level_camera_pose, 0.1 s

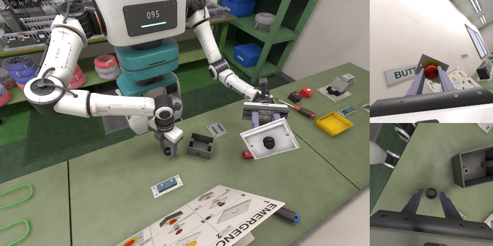R -56 622 376, 0 100 0, 79 0 -61, 58. L 216 322 246, -35 -34 -87, -93 20 30, 41. Base. Camera 638, 2 76 65, 100 -3 0
R486655344500600500579500439058 L554580311465466413407520530041 B500500500

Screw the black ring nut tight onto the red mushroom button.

R486655344499600500579501439018 L554580311465466413407520530030
